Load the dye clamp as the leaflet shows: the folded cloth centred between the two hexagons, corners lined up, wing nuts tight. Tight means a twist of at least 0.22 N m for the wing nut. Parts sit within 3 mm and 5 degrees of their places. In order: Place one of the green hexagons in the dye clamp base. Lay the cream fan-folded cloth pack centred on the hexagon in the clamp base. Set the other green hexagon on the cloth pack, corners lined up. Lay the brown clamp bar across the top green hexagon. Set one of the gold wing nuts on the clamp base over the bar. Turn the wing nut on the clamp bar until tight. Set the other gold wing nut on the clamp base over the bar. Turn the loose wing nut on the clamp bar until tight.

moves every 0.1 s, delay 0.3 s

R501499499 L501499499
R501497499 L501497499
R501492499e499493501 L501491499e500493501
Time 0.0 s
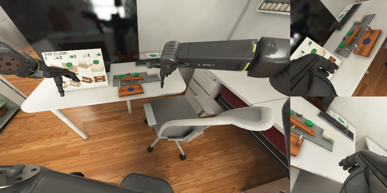C546 R523579356500600500516500599081t513490603i518589604m503590605r489590602l476588586e582523289 L416570331500600500484500401081t513510603i518411604m503410605r489410602l476412586e379521241

R501483499e499484501 L501483498e500484501
R501474498e499476500 L501474498e500476501
R501467498e499472500 L501467498e500473501
R501467498e499472500 L500467499e500473501
R501469499e499473500 L500469499e500474501
R501474499e499475501 L501473499e500475501
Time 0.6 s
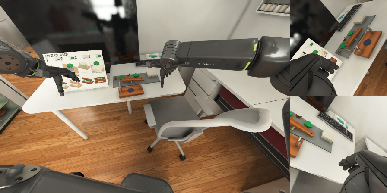C546 R523578356500600500516500599081t513490603i518589604m503590605r489590602l476588586e582523289 L416570331500600500484500401081t513510603i518411604m503410605r489410602l476412586e380521240

R500475499e499475501 L501474499e499475501
R500474499e499474501 L501474498e499474501
R501472498e499473501 L501472498e499473501
R501471498e500472501 L501471498e500472501
R501474498e500473501 L501473499e500472502
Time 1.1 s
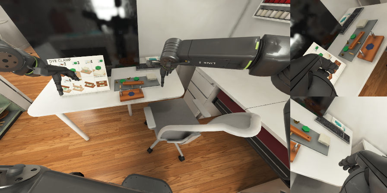C546 R523577356500600500516500599081t513490603i518589604m503590605r489590602l476588586e582522289 L416568331500600500484500401081t513510603i518411604m503410605r489410602l476412586e380521241

R501480499e499478502 L501480499e500475502
hold
hold
hold
hold
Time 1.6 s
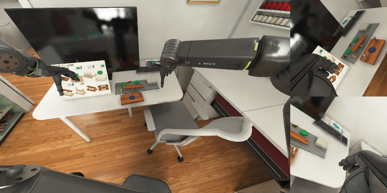C546 R523578356500600500516500599081t513490603i518589604m503590605r489590602l476588586e582523289 L416569331500600500484500401081t513510603i518411604m503410605r489410602l476412586e380521241

hold
B502504502
B508512508
B515523514
B520534521
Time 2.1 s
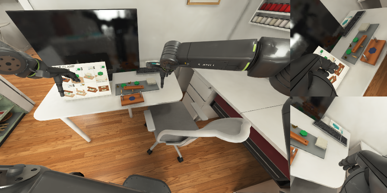C546 R523579356500600500516500599081t513490603i518589604m503590605r489590602l476588586e582523289 L416570331500600500484500401081t513510603i518411604m503410605r489410602l476412586e380521241

B525543526
B529549530
L498499498 B532553532
B532554533
B531552532
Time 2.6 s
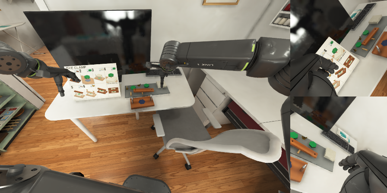C546 R523579356500600500516500599081t513490603i518589604m503590605r489590602l476588586e581523290 L416570332500600500484500401081t513510603i518411604m503410605r489410602l476412586e379521241

B529549530
B526543527
B521535522
B515525515
B509514508
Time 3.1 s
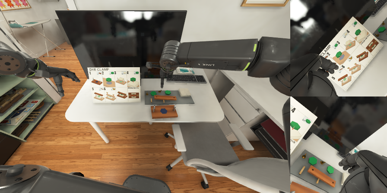C546 R523579355500600500516500599081t513490603i518589604m503590605r489590602l476588586e585523286 L416570331500600500484500401081t513510603i518411604m503410605r489410602l476412586e383521239

B505505504
B510502504
B521505506
B532508510
B541511514
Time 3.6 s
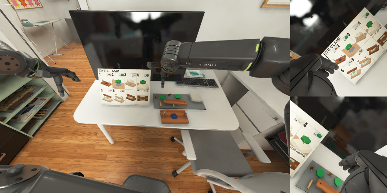C546 R524579355500600500516500599081t513490603i518589604m503590605r489590602l476588586e583523288 L417570331500600500484500401081t513510603i518411604m503410605r489410602l476412586e380521240

B547512516
B550513516
B549513516
B544511515
B537509513
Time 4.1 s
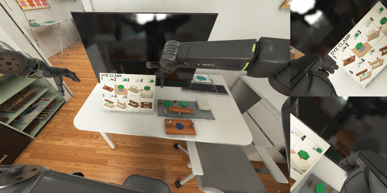C546 R523579356500600499516501599081t513490603i518589604m503590605r489590602l476588586e583523286 L416571331500600499484500401081t513510603i518411604m503410605r489410602l476412586e380521238

B529507510
B518505506
hold
hold
hold
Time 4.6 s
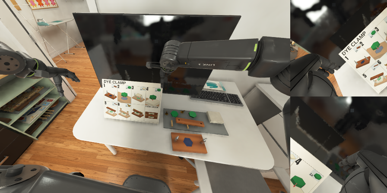C546 R523579355500600500516500599081t513490603i518589604m503590605r489590602l476588586e582523287 L416570331500600500484500401081t513510603i518411604m503410605r489410602l476412586e380521238

hold
hold
hold
hold
hold
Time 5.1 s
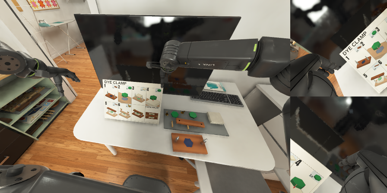C546 R523579356500600500516500599081t513490603i518589604m503590605r489590602l476588586e582523290 L416570331500600500484500401081t513510603i518411604m503410605r489410602l476412586e379521241

hold
Rt500498500i500502499m500501500
Rt500493497i500509496m500505498r500503499l500501499
Rt500486493i500513493m500513493r500509495l499505497
Rt499483488i500518487m500514490r500513492l499511491
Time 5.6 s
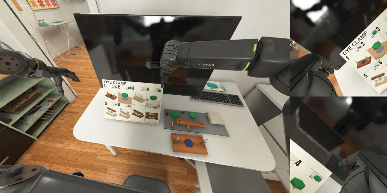C546 R523579356500600500516500599081t513490603i518589604m503590605r489590602l476588586e582523290 L416570331500600500484500401081t513510603i518411604m503410605r489410602l476412586e380521241

Rt500486489i500514490m500515489r500517487l498514488
Rt500492492i500510491m500510492l498513487 L501499498
Ri500504495m500506495r500508493
R501500499l499505494
Rt500500501i500497502m500498501r500500501l501499501
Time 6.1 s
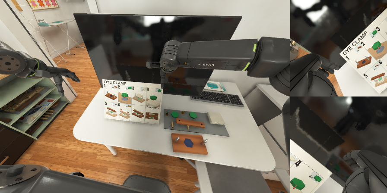C546 R523579356500600500516500599081t512471591i518607593m503607594r489606592l475598578e582523289 L416570331500600500484500401081t513510603i518411604m503410605r489410602l476412586e380521240

R505507499t500506505i500492507m500492506r500493506l502493507
R510516499500501500500t500511509i500489509m500488509r500488509l502489510
R518529500t500511508i500488509m500488509r500488509l501489509
R526540501500502500500i500487508m500488508r500488508l500490507
R531550501500503500500t500505503i500486507m500488506r500488506l500490506
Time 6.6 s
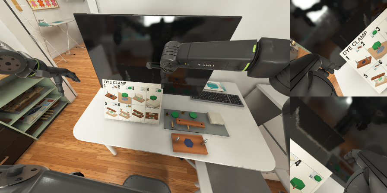C546 R524580356500600500516500599081t512472592i518605594m503606595r489607591l476598578e582523289 L416570331500600500484500401081t513510603i518411604m503410605r489410602l476412586e380521241

R534556501t500505502i500485504m500487503r500487504l500492504
R536560501500503500500t500506503i500488502m500488501r500488502l500496502
R536561500500503500500t500508503i500494500m500494500r500494501l500498501
R536562500500503500500t500509504i500498500m500495500r500495500
R536562500500503500500t500510502r500497500
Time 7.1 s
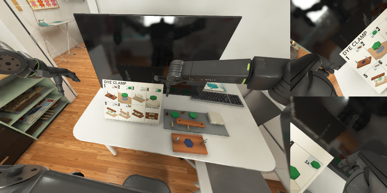C546 R534598357500600500519500598081t512484601i518583605m503586605r489587602l477581589e588531290 L416570331500600500484500401081t513510603i518411604m503410605r489410602l476412586e380521241

R535562501501503500500t500509501
R535562501501503500500t500501500i500498500m500498500e507533499
R532562501t500497500i500499500m500500501
R529560500501502500500t500502500i500501500
R522554500501502500500i500501500
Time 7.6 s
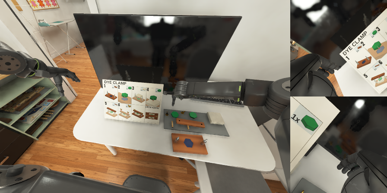C546 R548622358500600499523501597069t512498604i518579605m503579605r490580602l477580590e594545289 L416570331500600500484500401081t513510603i518411604m503410605r489410602l476412586e379521240

R515546499
R508532499m500500499
R504518498
hold
R500502499500500500500
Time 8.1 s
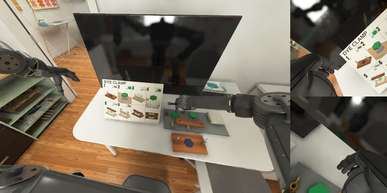C546 R557644358500600500526500597067t512499604i518579605m503579606r489580602l477580590e595558289 L416570331500600500484500401081t513510603i518411604m503410605r489410602l476412586e379521240

hold
hold
R499506497500499500500
R498512495500498500500
R498519495
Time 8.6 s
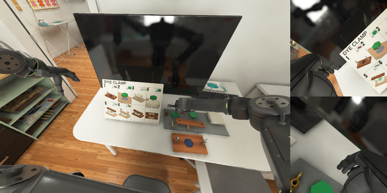C546 R557647358500600500526500597067t512500604i518579605m503579605r489580602l477580590e594561289 L416570331500600500484500401081t513510603i518411604m503410605r489410602l476412586e379521240

R499523496
R500524497
R500522498
R501518499
R501513499
